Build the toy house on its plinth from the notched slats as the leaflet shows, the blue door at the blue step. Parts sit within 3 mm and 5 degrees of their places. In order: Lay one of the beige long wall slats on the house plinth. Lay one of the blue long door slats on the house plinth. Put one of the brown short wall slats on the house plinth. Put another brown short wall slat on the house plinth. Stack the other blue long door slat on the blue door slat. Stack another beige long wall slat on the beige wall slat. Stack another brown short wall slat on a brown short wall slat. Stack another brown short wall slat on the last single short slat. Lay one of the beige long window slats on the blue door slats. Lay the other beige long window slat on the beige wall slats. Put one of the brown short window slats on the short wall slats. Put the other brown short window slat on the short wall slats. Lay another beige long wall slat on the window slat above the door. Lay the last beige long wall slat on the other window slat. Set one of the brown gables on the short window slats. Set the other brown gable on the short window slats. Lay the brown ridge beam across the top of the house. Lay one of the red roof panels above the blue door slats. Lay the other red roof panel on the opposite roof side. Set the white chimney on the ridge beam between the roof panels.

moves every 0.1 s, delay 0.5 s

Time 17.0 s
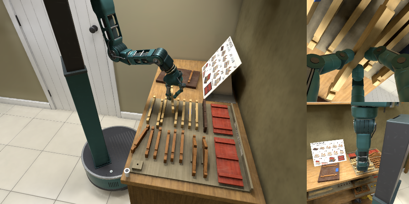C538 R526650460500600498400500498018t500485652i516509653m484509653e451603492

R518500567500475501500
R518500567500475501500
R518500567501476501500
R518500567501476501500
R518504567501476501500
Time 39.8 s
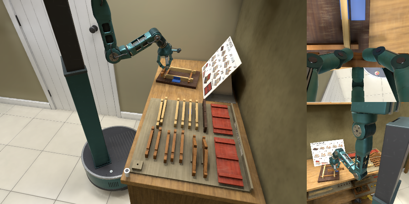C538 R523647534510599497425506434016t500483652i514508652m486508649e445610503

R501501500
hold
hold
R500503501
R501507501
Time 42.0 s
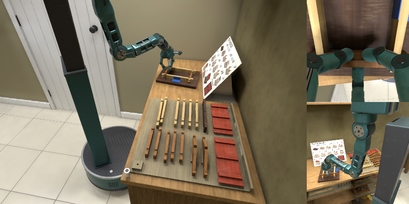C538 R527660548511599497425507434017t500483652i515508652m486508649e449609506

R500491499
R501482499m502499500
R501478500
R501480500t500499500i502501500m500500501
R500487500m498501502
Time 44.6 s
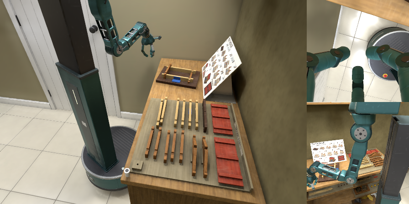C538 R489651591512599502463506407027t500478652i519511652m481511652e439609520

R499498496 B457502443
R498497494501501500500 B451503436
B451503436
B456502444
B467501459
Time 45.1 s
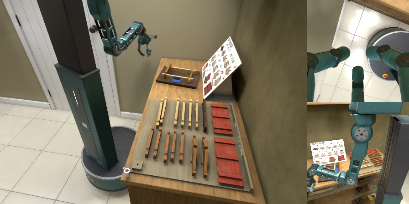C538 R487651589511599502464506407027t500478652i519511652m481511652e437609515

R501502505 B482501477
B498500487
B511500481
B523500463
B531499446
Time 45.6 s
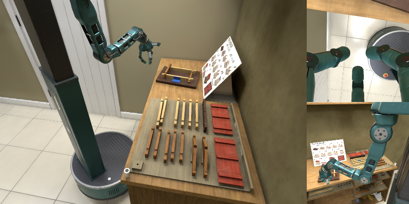C538 R490650553512599500444507417027t500478652i519511652m481511652e426609493

R503501500 B535498437
B535498436
B531499446
B523499460
B512500478
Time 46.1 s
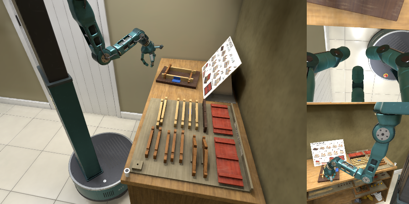C538 R500650547512599499437507423027t500478652i519511652m481511652e434609494

R496498500
hold
hold
R500500501500499500500
R502501501
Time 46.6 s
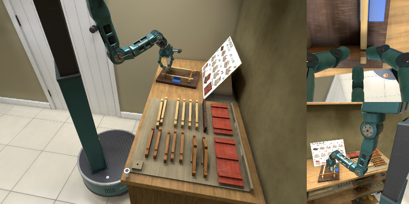C538 R526651534511599497423506436027t500478652i519511652m481511652e449609495

hold
hold
hold
R497494490
R495489478500499500500
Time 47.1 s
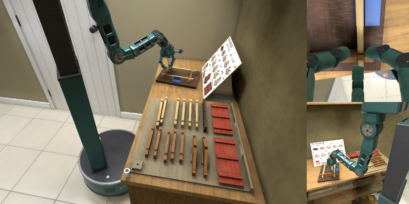C538 R525650534511599497424507436028t500478652i519511652m481511652e449609495

R492490462500499501500
R490493449500498502500
R487498438500498502500
R486501433500498502500
R485504432500498502500
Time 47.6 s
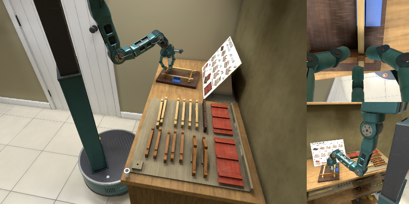C538 R525649532511599497424507436028t500478652i519511652m481511652e447609494

R486504432500498502500
R486504432499498502500
R486504431499497502500
R486504431
R486504431499498502500
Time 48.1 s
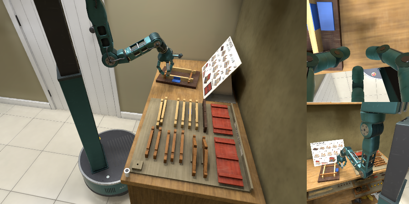C538 R519647503509600498426505433028t500478652i519511652m481511652e438611488

R486504430499498502500
R486504430500497503500
R486504430
R486504431499498503500
R486504431499498503500
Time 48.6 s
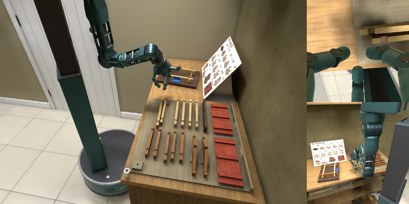C538 R512649468507600499428504430028t500478652i519511652m481511652e440610484

R486503430499498502500
R486504431500498502500
R486505433500497502500
R487507439
R489510447499498502500
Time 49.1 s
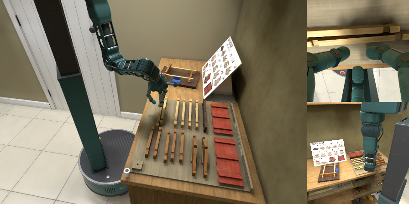C538 R505651433504600500431502427028t500478652i519511652m481511652e450607467

R492512463
R495512477
R497508491
R499503497
hold
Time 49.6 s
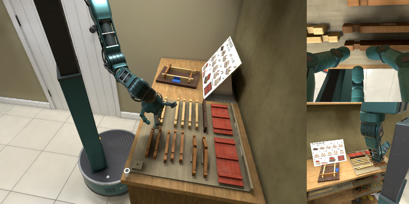C538 R498654399501600501434502425028t500478652i519511652m481511652e456594442

hold
R501507501
R502514502
R501517502
R500514501
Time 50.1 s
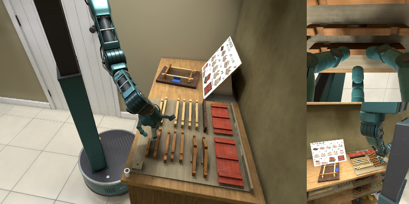C538 R496658390500600500435500424028t500478652i519511652m481511652e457589436

R499510500
R499506500
R499503500
R500502500
hold
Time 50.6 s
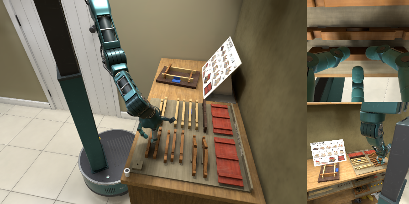C538 R496664391500600500435500424028t500478652i519511652m481511652e458588435

hold
Rt500504500i496498500m504498501
Rm508495496
Rm508495496
Rm508495496
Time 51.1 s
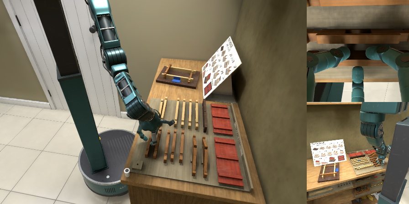C538 R496666391500600500435500424028t500478652i519511652m481511652e458587434

Rt500502500i498499500m508496496
Rt500503499i497498499
Rt500504499i495497499
Rt500505498i494497498
Rt500505498
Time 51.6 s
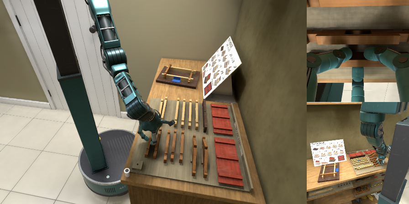C538 R496666391500600500435500424020t500481653i517510653m486508651e458587434

Ri494497497
hold
hold
R500496500
R500491500
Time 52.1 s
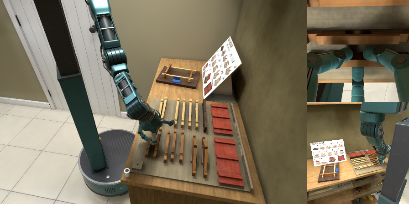C538 R496666391500600500435500424017t500483653i515509653m486508651e458587434

R500485500
R500482500
R500482500
R500484501
R500490500
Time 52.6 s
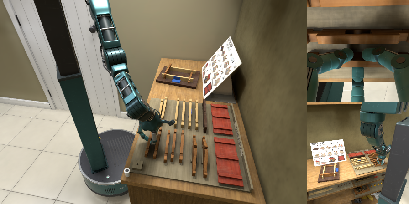C538 R496665391500600500435500424016t500483652i514508652m486508651e458588435

R500496500
hold
hold
R504493508
R509486518
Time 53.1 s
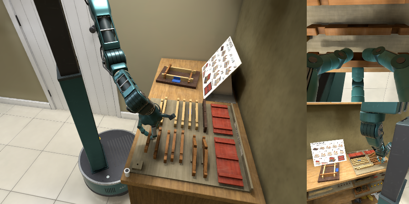C538 R496657391500600500435500424016t500483652i514508652m486508651e457590437

R516483534500501500500
R522484546500501499500
R527488556500501499500
R530492560500502499500
R531495562
R531497562501502499500
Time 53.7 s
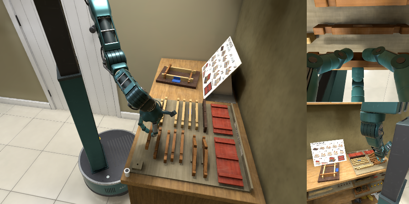C538 R498653395500600500435500424016t500483652i514508652m486508651e457594443

R531498562500502498500
R531498563500502498500
R531498563
R532497563501502499500
R532498562501502498500
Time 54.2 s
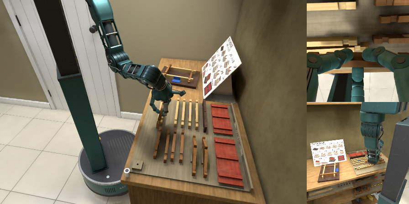C538 R513648425501600499433500426016t500483652i514508652m486508651e457603463

R532498562500502498500
R530498562500502498500
R531497562
R531497562501502498500
R532497562
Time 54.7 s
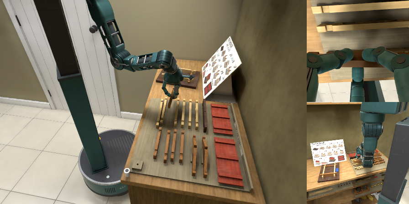C538 R529647457503600499430501429016t500483652i514508652m486508651e459606476

R531499562500502498500
R532500562
R531503562500502498500
R531506560
R528512554
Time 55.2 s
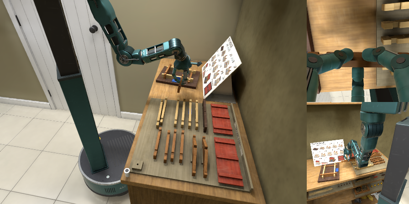C538 R545646490505600499428503431016t500483652i514508652m486508651e466604486

R524515545501501498500
R516516531
R510514519500501499500
R505508508
hold
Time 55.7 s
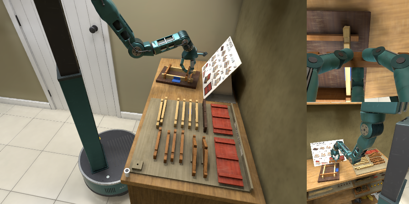C538 R560647522507600498426503433016t500483652i514508652m486508651e481596499

hold
hold
hold
hold
R501505500501500500500
